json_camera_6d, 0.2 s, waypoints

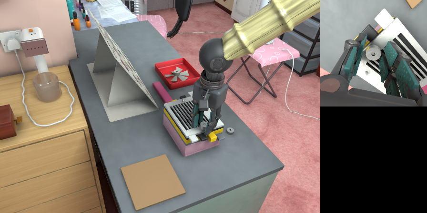R 134 49 840, -2 76 65, -79 -42 46, 35. Base. Camera 705, 2 -76 -65
{"arm": {"position": [0.134, 0.049, 0.840], "rotation": [-0.619, 0.500, -0.606, -0.785, -0.417, 0.458], "gripper": 0.035}, "base": [0.000, 0.000, 0.000]}

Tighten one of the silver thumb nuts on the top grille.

{"arm": {"position": [0.134, 0.048, 0.841], "rotation": [-0.152, 0.645, -0.749, -0.988, -0.117, 0.100], "gripper": 0.035}, "base": [0.000, 0.000, -0.001]}
